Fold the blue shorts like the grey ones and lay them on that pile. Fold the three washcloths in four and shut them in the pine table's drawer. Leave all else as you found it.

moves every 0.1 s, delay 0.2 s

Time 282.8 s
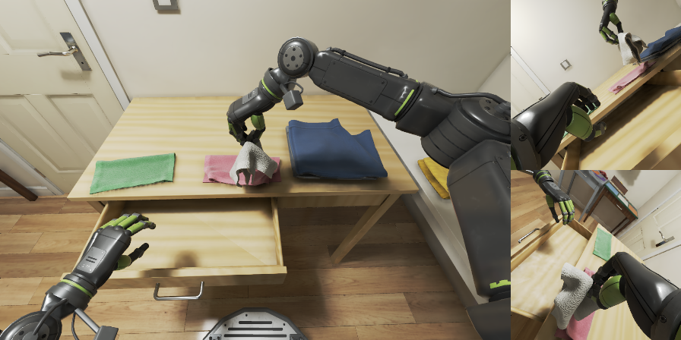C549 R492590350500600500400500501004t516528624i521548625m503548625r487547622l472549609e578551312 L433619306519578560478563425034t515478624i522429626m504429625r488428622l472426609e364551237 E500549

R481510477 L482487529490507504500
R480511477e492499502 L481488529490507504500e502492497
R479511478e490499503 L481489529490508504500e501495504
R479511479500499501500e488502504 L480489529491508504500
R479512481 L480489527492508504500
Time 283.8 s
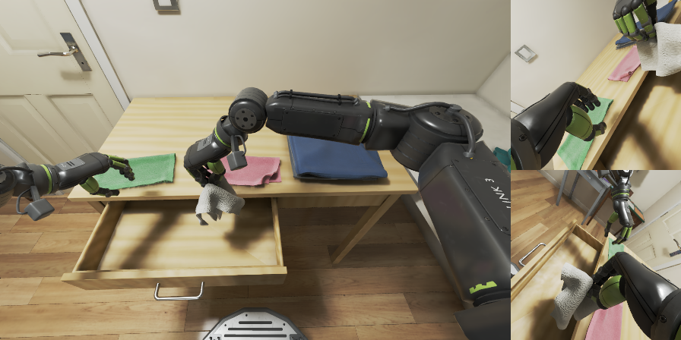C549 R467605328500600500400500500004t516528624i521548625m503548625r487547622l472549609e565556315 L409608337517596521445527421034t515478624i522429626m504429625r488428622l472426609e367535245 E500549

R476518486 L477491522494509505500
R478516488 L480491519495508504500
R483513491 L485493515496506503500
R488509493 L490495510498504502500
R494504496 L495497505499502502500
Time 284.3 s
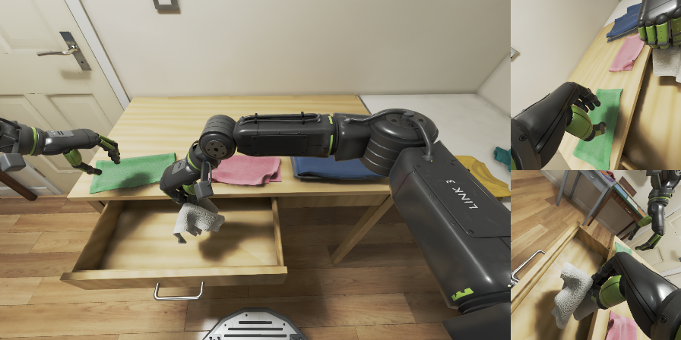C549 R455614322500600500400500500004t516528624i521548625m503548625r487547622l472549609e555558316 L398604348511599510433514427034t515478624i522429626m504429625r488428622l472426609e370533257 E500549

L499498500500501501500
hold
hold
L501498499
hold
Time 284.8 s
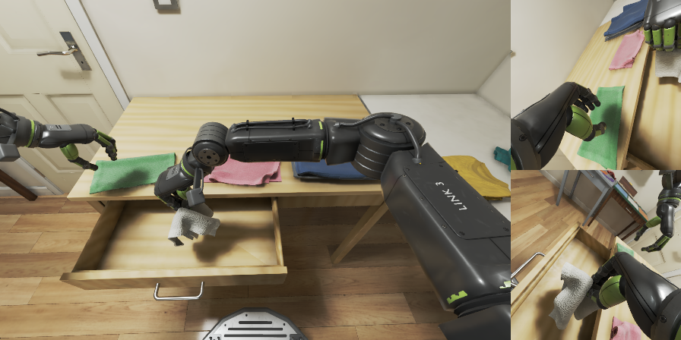C549 R452616321500600500400500500004t516528624i521548625m503548625r487547622l472549609e552560315 L396604350510599508430512430034t515478624i522429626m504429625r488428622l472426609e371532261 E500549

hold
hold
hold
hold
hold
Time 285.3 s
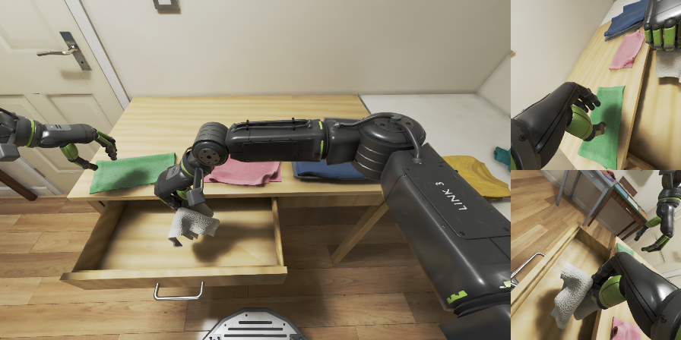C549 R452616321500600500400500500004t516528624i521548625m503548625r487547622l472549609e552560315 L396604350510599508430512429034t515478624i522429626m504429625r488428622l472426609e372532261 E500549

hold
hold
hold
hold
hold
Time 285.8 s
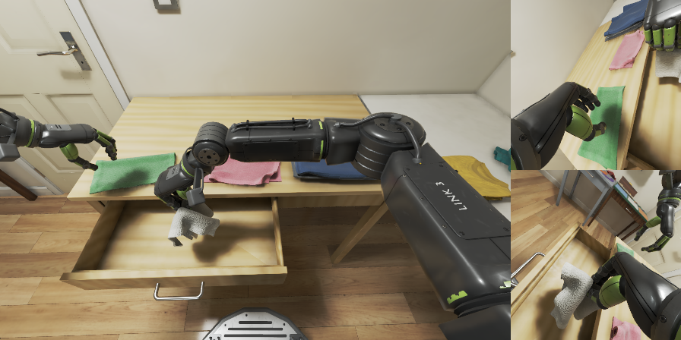C549 R452616321500600500400500500004t516528624i521548625m503548625r487547622l472549609e552560315 L396604350510599508430512429034t515478624i522429626m504429625r488428622l472426609e372532261 E500549

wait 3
R495503499
R489507499
R484512499
R483515500e481522495
R486517500
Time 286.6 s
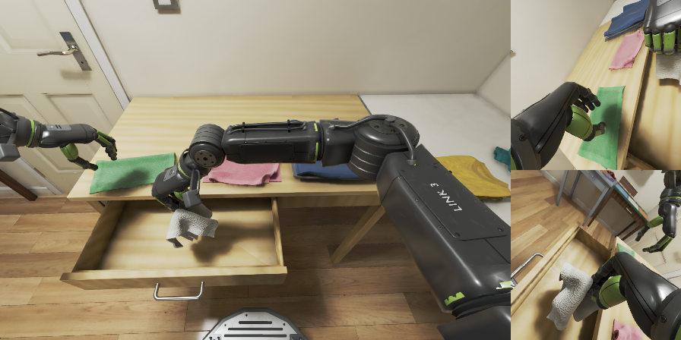C549 R449618322500600500400500500004t516528624i521548625m503548625r487547622l472549609e547562315 L396604350510599508430512429034t515478624i522429626m504429625r488428622l472426609e371532261 E500549

R490518499e487522494
R495519499500500501500e492523494
R500519499500500502500e498520495
R504520500500500503500e504516496
R508522499500500504500e508517496
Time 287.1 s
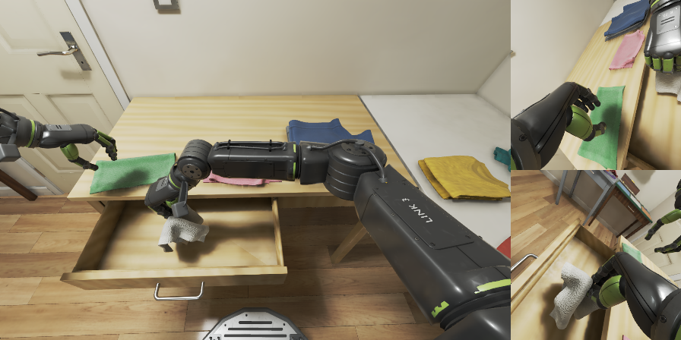C549 R443627322500600500400500500004t516528624i521548625m503548625r487547622l472549609e542572312 L396604350510599508430512429034t515478624i522429626m504429625r488428622l472426609e372532261 E500549

R511520499500500504500e512517496
R513517499501500504500
R516516499501501505500t504536485
R519515498500500505500
R521514499500500505500
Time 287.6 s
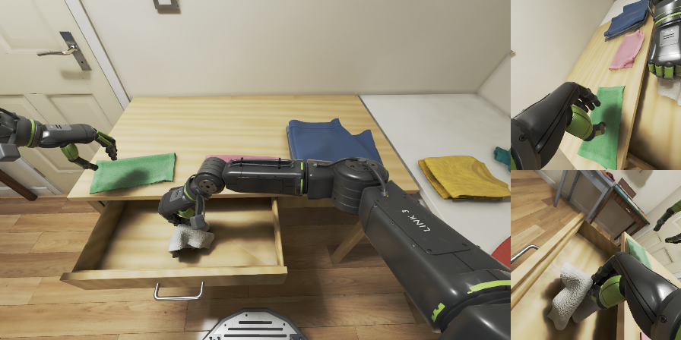C549 R447639322493600500400493500004t516529624i521548625m503548626r487547622l472549609e548581310 L396604350510599508430512429034t515478624i522429626m504429625r488428622l472426609e372532261 E500549

R522513500500500505500
R522512499500500505500
R521511499500500505500
R522511499500500504500
R523511500500500504500
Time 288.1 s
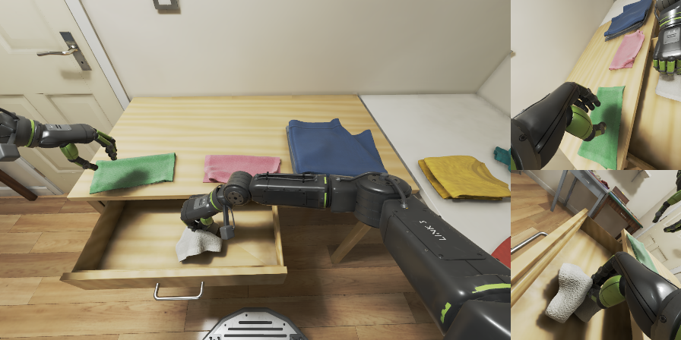C549 R457647322484599500401484500004t516529624i522548625m503549626r487547622l472549609e561588307 L396604350510599508430512429034t515478624i522429626m504429625r488428622l472426609e371532261 E500549

R522510500500500505500
R523509499500500505500t504536484
R523508499500500504500
R523506500500501504500e520505490
R523505499500500504500e520503490
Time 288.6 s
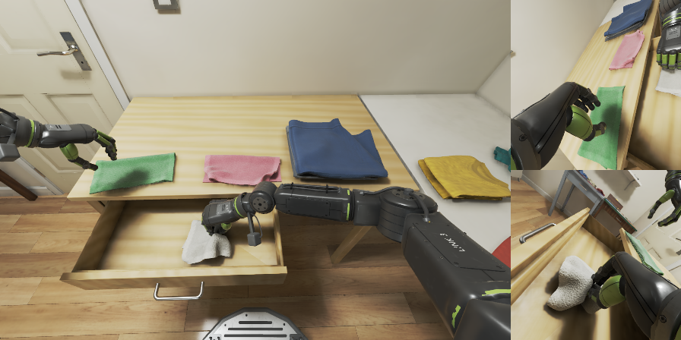C549 R468653322475597500403475500004t516530624i522549625m503549626r487547622l472549609e573594302 L395604350510599508430512429034t515478624i522429626m504429625r488428622l472426609e371532261 E500549

R524505499500500503500e519505488
R524505499500500502500e518506487
R524504500500500502500m502487493e518505487
R523502500500500503500e516505487
R521501499
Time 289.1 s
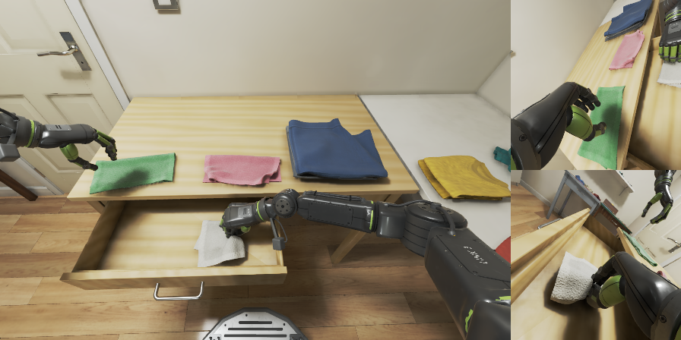C549 R480656322470595500405470500004t516530624i522549625m503549626r487547622l472549609e584597295 L395604350510599508430512429034t515478624i522429626m504429625r488428622l472426609e371532261 E500549

R516501499500500502500
R511501499
R506500500
hold
hold
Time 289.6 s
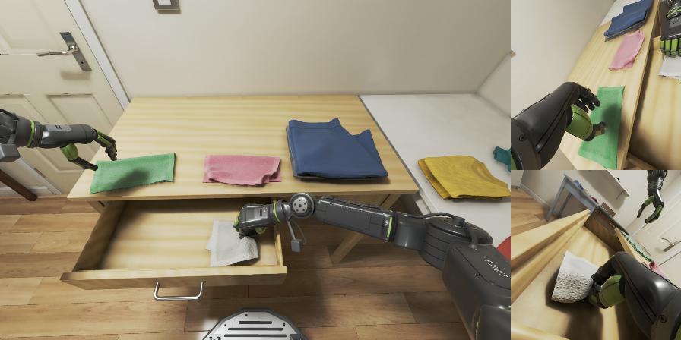C549 R489657322466594500406466500004t516530624i522549625m503550627r487547622l472549609e591599289 L395604350510599508430512429034t515478624i522429626m504429625r488428622l472426609e371532262 E500549

hold
hold
R499491499500500498500
R497481499500500496500
R495472499500500494500
R494467499500500492500
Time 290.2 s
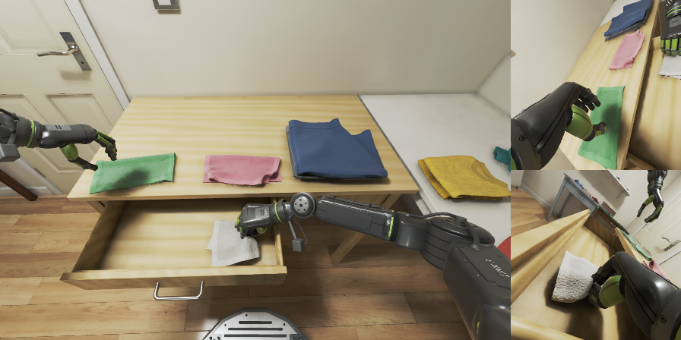C549 R490656322467594500406467500004t516530624i522549625m503549627r487547622l472549609e591598290 L395604350510599508430512429034t515478624i522429626m504429625r488428622l472426609e371532262 E500549

R494464499500500492500e494469522
R494464499499500493500e494471519
R494464499499500494500
R494463499500500495500
R494463499500500495500
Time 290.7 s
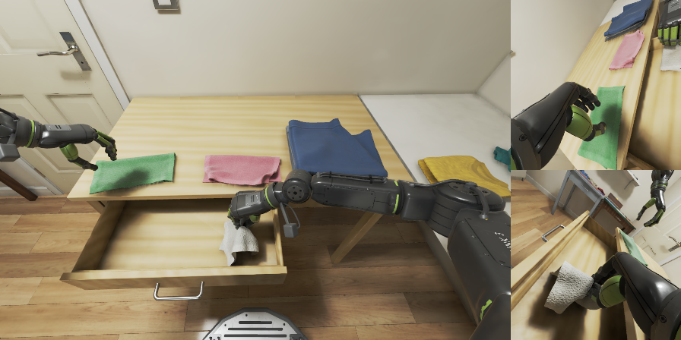C549 R487638322481598500402481500004t516530624i522549625m503549626r487547622l472549609e590580302 L395604350510599508430512429034t515478624i522429626m504429625r488428622l472426609e371532261 E500549

R495464499500499495500
R496464499500499495500
R496465499499500495500
R498465500500500495500e491475509
R500466502500500496500e493476507
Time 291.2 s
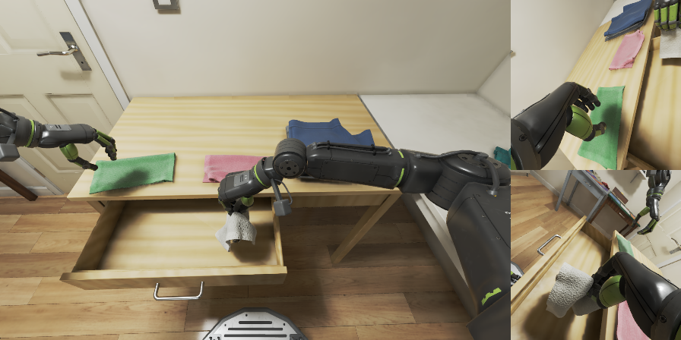C549 R484620322490599500401490500004t516529624i522548625m503549626r487547622l472549609e586571306 L395604350510599508430512429034t515478624i522429626m504429625r488428622l472426609e371532261 E500549

R501467506500500497500e495479505
R502468511500500498500e495481504
R503468516500500498500
R504469519
R505470521500500498500
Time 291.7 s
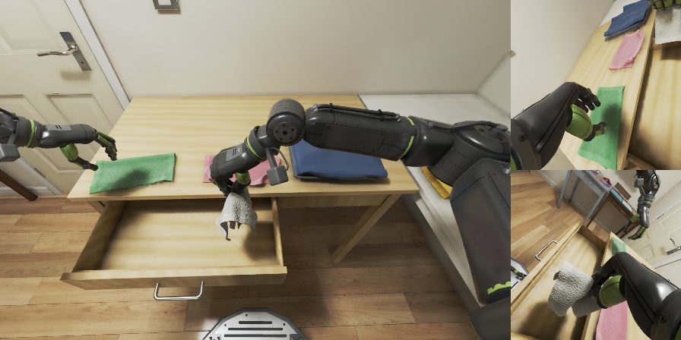C549 R484603325497600500400497500004t516529624i522548625m503548626r487547622l472549609e583559310 L395604350510599508430512429034t515478624i522429626m504429625r488428622l472426609e371532261 E500549

R505471523
R504473523499500499500
R504476523499501499500
R505477525498502499500
R505478526497501500500
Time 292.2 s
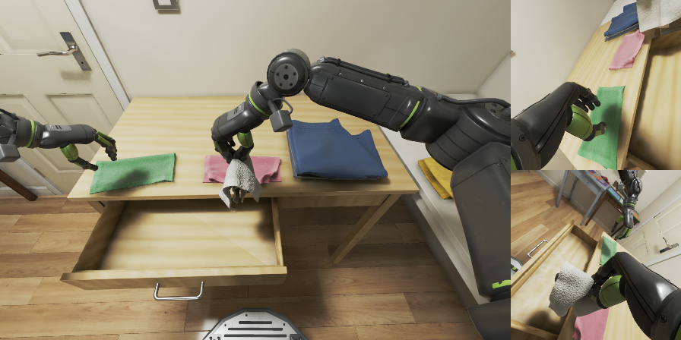C549 R486586338500600498400500500004t516529624i522548625m503548626r487547622l472549609e578551312 L395604350510599508430512429034t515478624i522429626m504429625r488428622l472426609e371532261 E500549

R505481526497501500500e483489504
R505485523498502499500
R504487519
R503491513499501500500
R502495506
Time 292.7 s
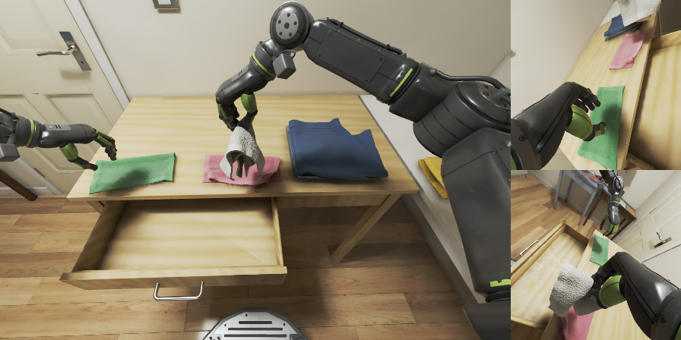C549 R488576350500600494400500503004t516529624i522548625m503548626r487547622l472549609e572546313 L395604350510599508430512429034t515478624i522429626m504429625r488428622l472426609e371532261 E500549

hold
R501499499
hold
R501499499
hold
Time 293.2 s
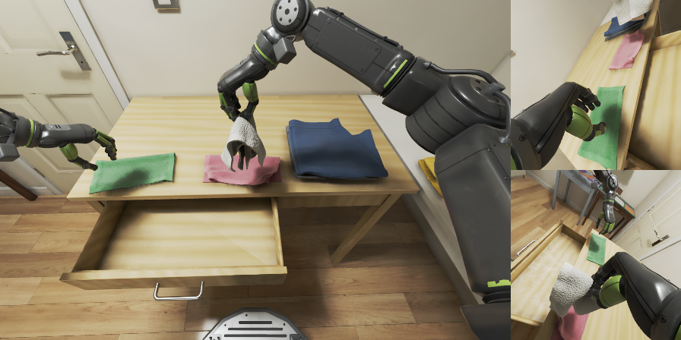C549 R489574354500600493400500504004t516529624i522548625m503548626r487547622l472549609e569545314 L395604350510599508430512429034t515478624i522429626m504429625r488428622l472426609e371532261 E500549

hold
hold
hold
hold
hold
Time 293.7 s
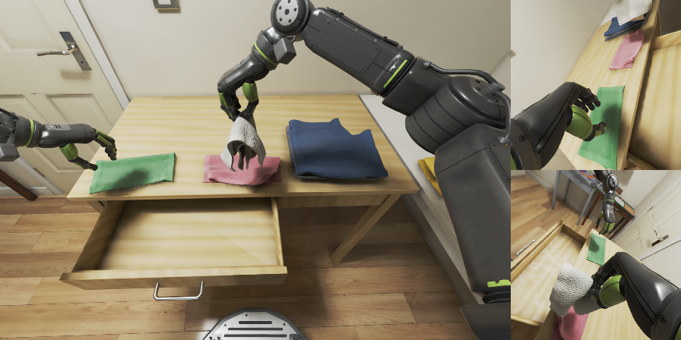C549 R489574354500600493400500504004t516529624i522548625m503548626r487547622l472549609e569545314 L395604350510599508430512429034t515478624i522429626m504429625r488428622l472426609e371532261 E500549

hold
hold
hold
hold
hold
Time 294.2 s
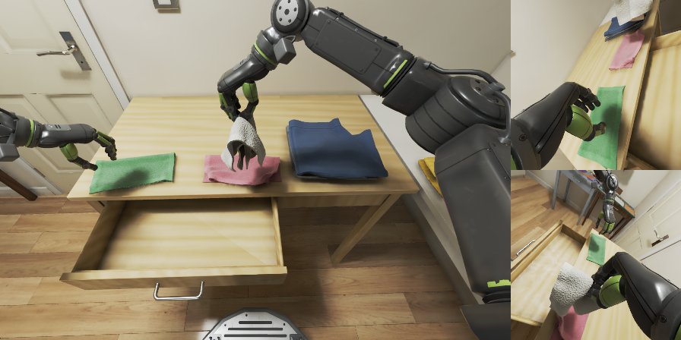C549 R488574354500600493400500504004t516529624i522548625m503548626r487547622l472549609e569545314 L395604350510599508430512429034t515478624i522429626m504429625r488428622l472426609e371532261 E500549

hold
hold
L501497499502500500500
L500495500504500500500
L498493500505500499500e498501495
L497491501507500499500e499497494
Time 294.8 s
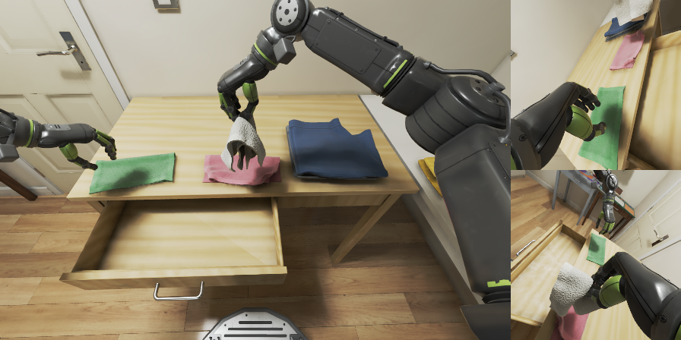C549 R488574354500600493400500504004t516529624i522548625m503548626r487547622l472549609e569545314 L395603350510599510430514430034t515478624i522429626m504429625r488428622l472426609e371533260 E500549

L497490502509499500500e498499492
L497489502510499500500e496503488
L496488502512499499500e496503488
L495487502513498499500e496503487
L495487502514498500500e495507484
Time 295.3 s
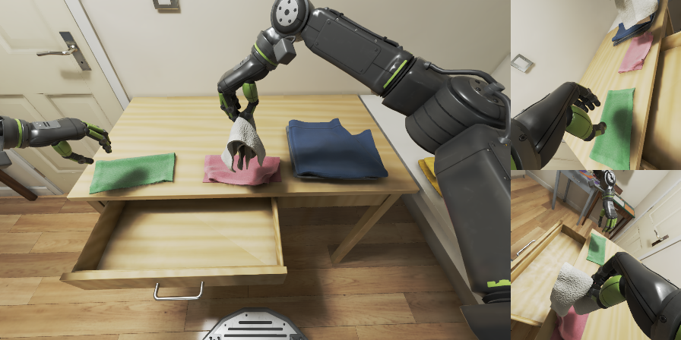C549 R488574354500600493400500504004t516529624i522548625m503548626r487547622l472549609e569545314 L393599352511596525431525432034t515478624i522429626m504429625r488428622l472426609e369533256 E500549

L495487503515497500500e495509485
L495487503515496500500e495511485
L496488503514495501500e495513484
L498490503514495501500e496513487
L499492503514494501500e496517487
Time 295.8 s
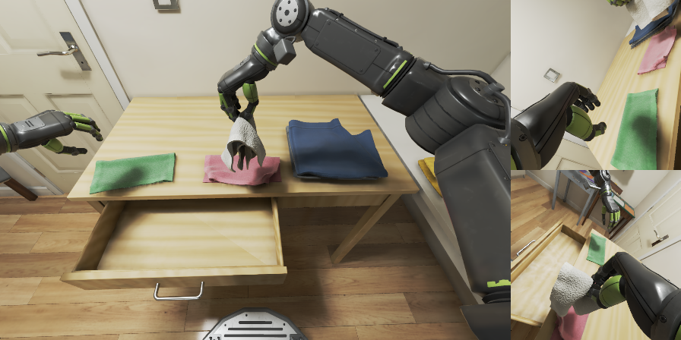C549 R489575354500600493400500504004t516529624i522548625m503548626r487547622l472549609e569545314 L390592356509586550435543437034t515478624i522429626m504429625r488428622l472426609e367537247 E500549

L501494504513494502500e496520489
L505495504511494502500e497520492
L508498504509495502500e498521496
L513501504507496503500
L518502504505497504500
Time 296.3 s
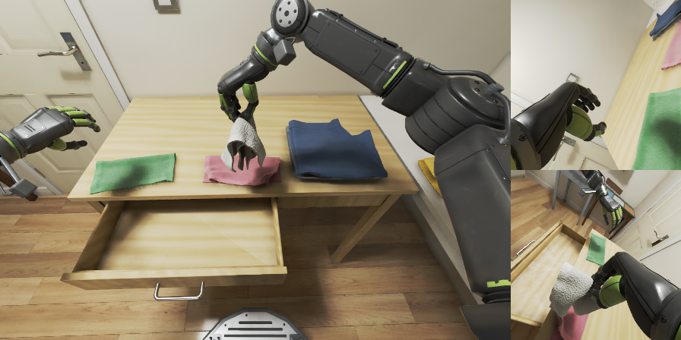C549 R489575354500600493400500504004t516529624i522548625m503548626r487547622l472549609e569545314 L390589359500572569441556442034t515478624i522429626m504429625r488428622l472426609e365546241 E500549

L523504504503498504500
L528505503502500505500
L533505503500502506500
L537504502499504507500e503515516
L544505500498507508500e503515517
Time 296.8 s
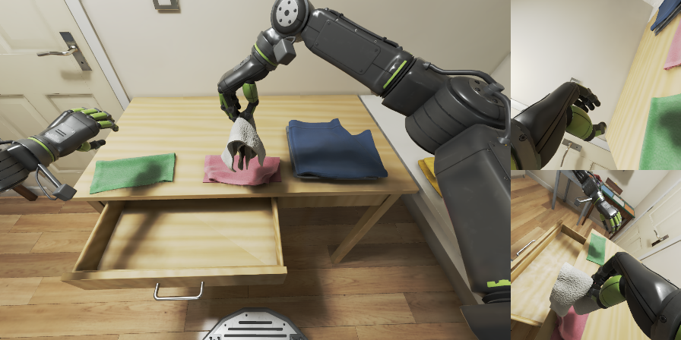C549 R489575354500600493400500504004t516529624i522548625m503548626r487547622l472549609e569545314 L402592362492567574438555444034t515478624i522429626m504429625r488428622l472426609e365558244 E500549

L546505497497509509500e504512519
L544502495497511510500
L544502492497512511500
L543502490498513511500
L541501488498514511500e505501519
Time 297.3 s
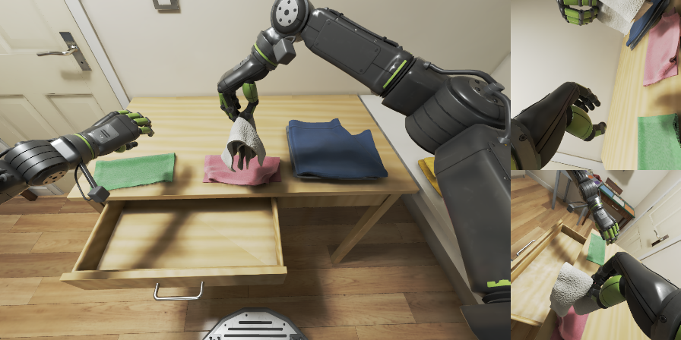C549 R488574354500600493400500504004t516529624i522548625m503548626r487547622l472549609e569545314 L423594361493569572423542452034t515478624i522429626m504429625r488428622l472426609e366563252 E500549

L538500486498514511500e505495519
L534499486499514511500
L530500485499514510500
L527500485499513509500e504497513
L522499486500511508500e504494512
